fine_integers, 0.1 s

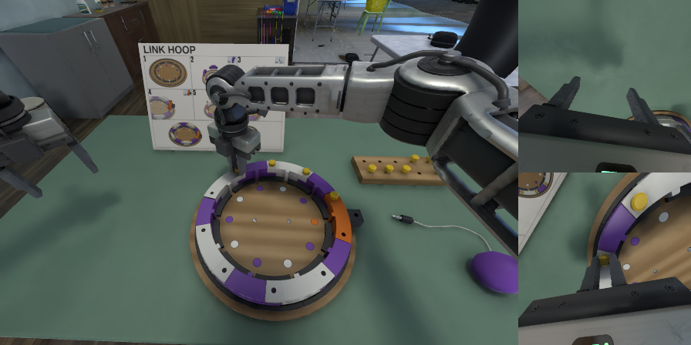R 468 67 57, 1 0 -100, -53 -85 0, 17. L 360 391 130, 0 0 -100, 69 -72 0, 83. Base. Head 2 47. Camera 119 2 416, 68 2 -73, 3 -100 0
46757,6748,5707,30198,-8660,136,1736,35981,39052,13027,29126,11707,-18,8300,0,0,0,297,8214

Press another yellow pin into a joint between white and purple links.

46769,6697,5757,30170,-8652,4,3436,36059,39080,12990,29128,11707,-32,8300,6,6,1,282,8212
